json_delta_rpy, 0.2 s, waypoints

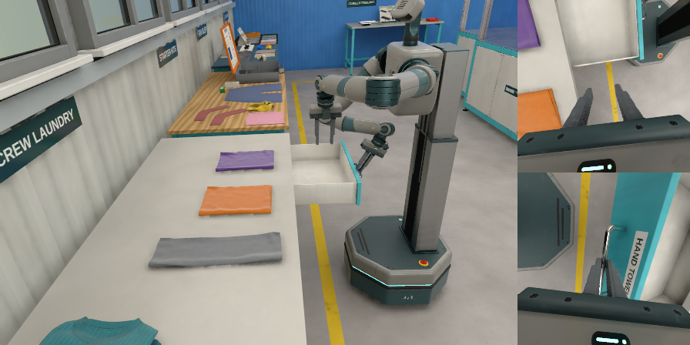R 231 -57 704, 49 0 -87, 87 -1 49, 12. L 460 257 1012, 0 -9 -100, -100 0 0, 50. Base. Camera 645 1744 1632, 7 -89 -46, -100 -4 -6

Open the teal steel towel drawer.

{"right": {"position": {"x": -10.1, "y": 1.5, "z": 1.0}, "rotation": {"roll": 0.9, "pitch": 0.9, "yaw": 0.0}, "grip": 0.00}, "left": {"position": {"x": -0.3, "y": -0.2, "z": 0.3}}, "base": {"forward": -0.1, "left": 0.0, "turn_left": 0.0}}
